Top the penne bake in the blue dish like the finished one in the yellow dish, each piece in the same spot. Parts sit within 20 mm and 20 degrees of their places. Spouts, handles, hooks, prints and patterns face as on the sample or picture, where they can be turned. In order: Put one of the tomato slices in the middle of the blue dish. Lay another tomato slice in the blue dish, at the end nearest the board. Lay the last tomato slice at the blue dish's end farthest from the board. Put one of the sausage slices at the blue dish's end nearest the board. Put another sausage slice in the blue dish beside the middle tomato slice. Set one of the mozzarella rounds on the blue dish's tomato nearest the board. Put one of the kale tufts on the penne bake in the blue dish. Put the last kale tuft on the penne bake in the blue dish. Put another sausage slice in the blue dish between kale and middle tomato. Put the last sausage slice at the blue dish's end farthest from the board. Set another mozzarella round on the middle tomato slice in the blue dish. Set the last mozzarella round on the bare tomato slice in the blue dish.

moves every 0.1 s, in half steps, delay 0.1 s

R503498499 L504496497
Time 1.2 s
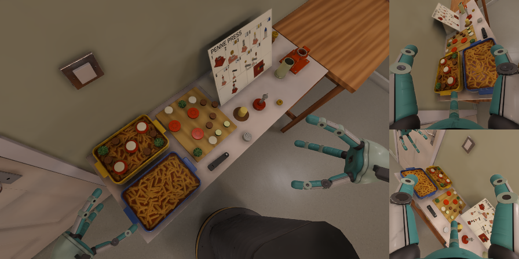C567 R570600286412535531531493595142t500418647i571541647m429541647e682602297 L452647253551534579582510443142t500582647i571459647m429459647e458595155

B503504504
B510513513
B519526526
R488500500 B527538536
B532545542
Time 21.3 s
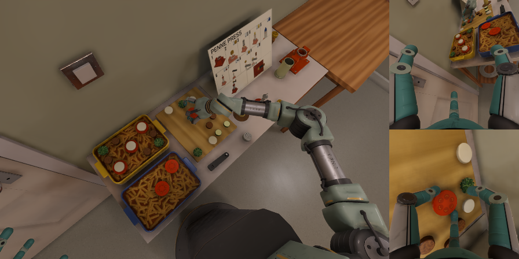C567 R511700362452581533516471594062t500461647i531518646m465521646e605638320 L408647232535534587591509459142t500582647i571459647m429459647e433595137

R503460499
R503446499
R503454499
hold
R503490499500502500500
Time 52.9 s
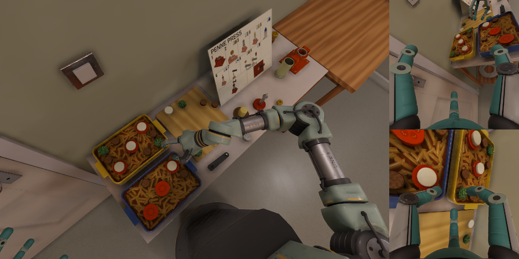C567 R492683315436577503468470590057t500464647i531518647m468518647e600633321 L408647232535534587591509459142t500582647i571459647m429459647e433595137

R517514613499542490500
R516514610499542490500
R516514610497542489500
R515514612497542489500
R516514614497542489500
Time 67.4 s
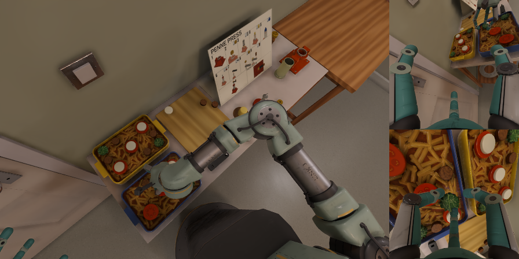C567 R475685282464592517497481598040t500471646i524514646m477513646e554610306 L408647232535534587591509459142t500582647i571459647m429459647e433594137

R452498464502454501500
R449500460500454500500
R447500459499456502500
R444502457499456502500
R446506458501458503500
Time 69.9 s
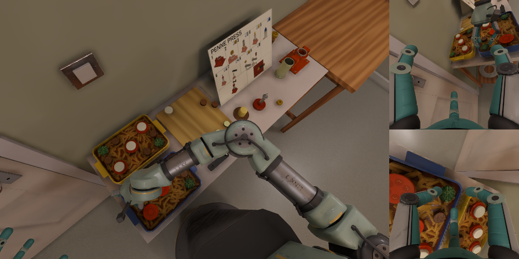C567 R456685270459591497447480583052t500465647i529517647m471517646e545613300 L408647232535534587591509459142t500582647i571459647m429459647e433594137

R587488603500534500500t500501500
R589500607500536500500
R589506607500538500500i501500500e583504553
R589508607500540500500
R590510605498544499500
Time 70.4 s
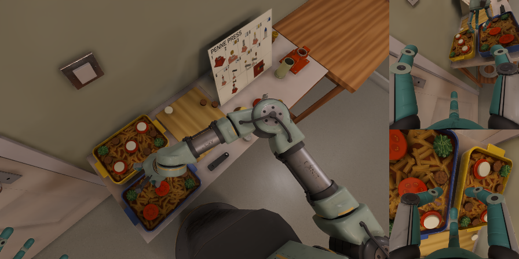C567 R474683292460591507470480593050t500467647i528517647m471516646e564611312 L408647232535534587591509459142t500582647i571459647m429459647e433594137

R590510605499544497500
R590510605499546497500
R589508607501546498500
R588508609500546500500
R589510607500546500500
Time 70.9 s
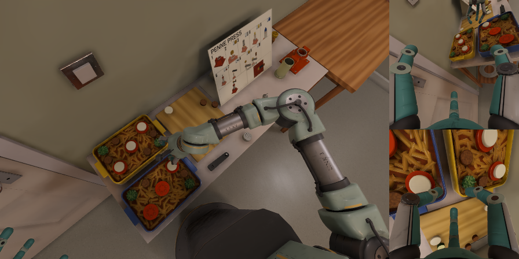C567 R493686316465592519503480598050t500467647i529516647m471516646e582611319 L408647232535534587591509459142t500582647i571459647m429459647e433594137

R589510607500546500500
R589510607501546498500
R589508607501544498500
R589508607501544498500
R589508607500542500500
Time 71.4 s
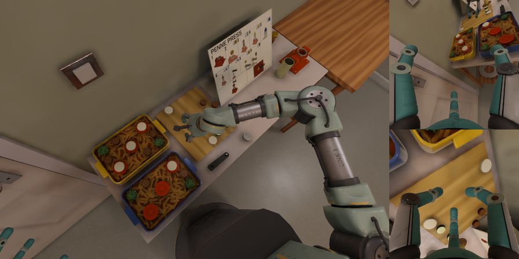C567 R513688339474592530536481591050t500467647i529516647m471516646e597613322 L408647232535534587591509459142t500582647i571459647m429459647e433594137

R588510609500540500500
R588510609500536500500
R586512605500534500500
R576512593500528500500
R564514577500522500500
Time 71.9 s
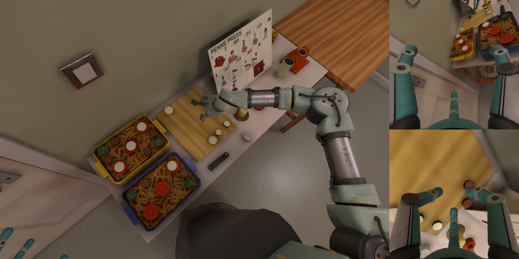C567 R534692365484592536561481577050t500467647i529516647m471516646e607616322 L408647232535534587591509459142t500582647i571459647m429459647e433595137

R548516557500514500500
R534518537
R519512520503504499500
hold
hold
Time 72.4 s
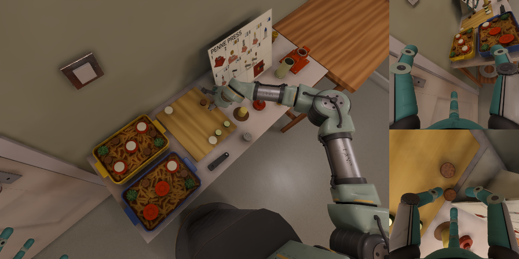C567 R540695373487592537566480572050t500467647i529516647m471516646e609618322 L408647232535534587591509459142t500582647i571459647m429459647e433595137

R501498498500500500500
hold
hold
R501514507
R499528513
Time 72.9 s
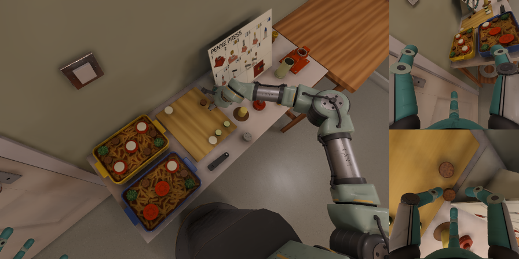C567 R540696374487592537566480572050t500467647i529516647m471516646e609619322 L408647232535534587591509459142t500582647i571459647m429459647e433595137

R499534513
R500528509t500504500i496498500m503499500
R501518503t500508500i493497500m500501500
R502510501t500502499i497499499m503499499
hold
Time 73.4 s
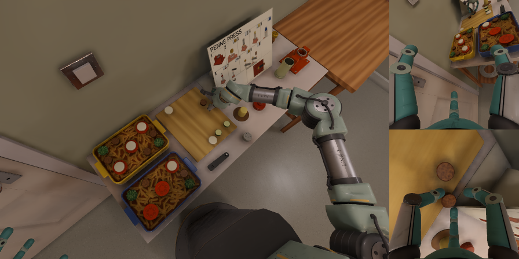C567 R540701376487592537567480572043t500472646i524514646m472516646e606623322 L408647232535534587591509459142t500582647i571459647m429459647e433595137

Rm502499500
hold
R501498498
R501492498
R503480499t500500501i499499500m502499500
R503460499
R503446499
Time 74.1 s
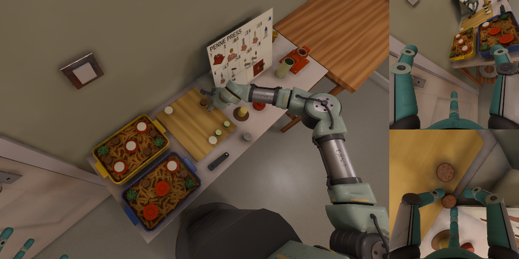C567 R540700376487592537566480572043t500470646i525514646m474515646e607621322 L408647232535534587591509459142t500582647i571459647m429459647e433595137

R503454499t500502500i499500501m502499500
Rt500504500i498499501m503498500
Ri497499501
Rt500504500i496498500m503498500
Rt500503500i497498500m503498500
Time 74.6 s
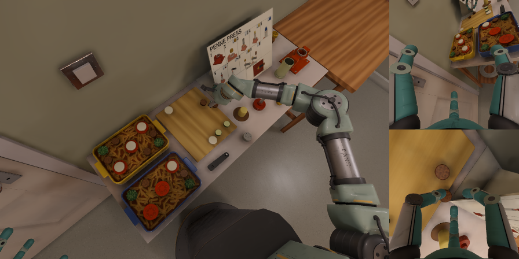C567 R540694376487592537566480572036t500474646i523513647m477513646e607618322 L408647232535534587591509459142t500582647i571459647m429459647e433595137

Rt500501500i497498499
Rt500501500i499499500
Rt500501499i498498499m502499499 B501498504
Rt500501500i499499500m501500500 B504490517
Rt500501500i498499500m502499500 B508480534
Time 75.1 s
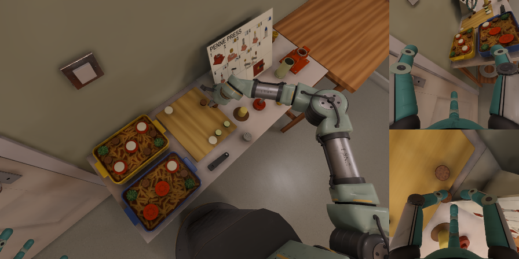C567 R537693376486592537565480573029t500477646i519511646m481511646e606618324 L408647230534534588592509461142t500582647i571459647m429459647e435595136

B511474544
Rt500500501i501501501m500500501 B511476541
B507485525
R498496495500500500500
hold
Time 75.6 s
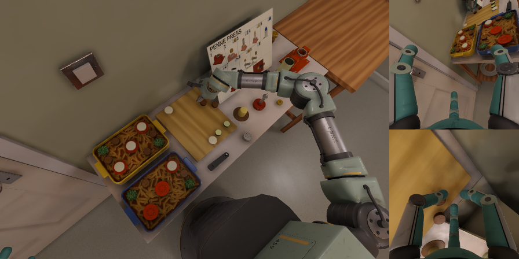C567 R524695382482592534557481580029t500477647i519511647m481511647e597618337 L412647223524535591595510471142t500582647i571459647m429459647e448595130

hold
hold
hold
hold
hold
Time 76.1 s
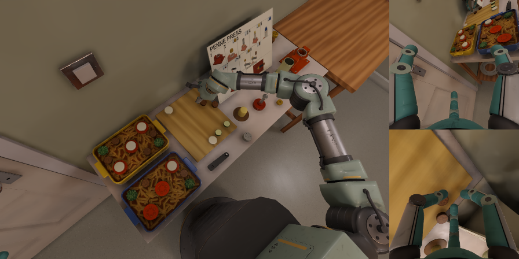C567 R524694381482592535557481580029t500477647i519511647m481511647e597618336 L411647222524534591595509471142t500582647i571459647m429459647e447595130

hold
hold
hold
hold
hold
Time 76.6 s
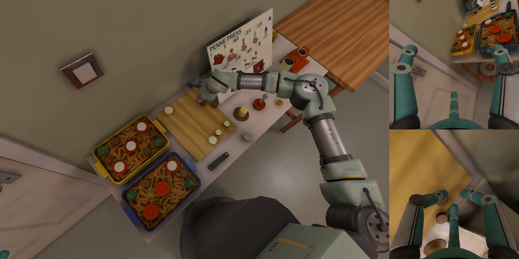C567 R523694380482592535557481580029t500477647i519511647m481511647e597618336 L411647222524534591595509471142t500582647i571459647m429459647e447595130

R505486498497496494500t500496500i504502500m496502500
R512472495493494487500t500490500i509505500m491505500
R521462491491488479500t500490500m491505500
R532464488488486473500
R540470486484482468500
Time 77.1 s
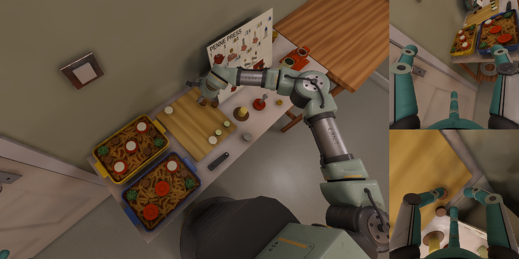C567 R526689379490595530550479584048t500467647i527516647m472516647e595613336 L411647222524534591595509471142t500582647i571459647m429459647e447595130

R543476485482482467500
R546484484483482465500
R544492483483482465500
R542504482481482464500
R538518485481482464500
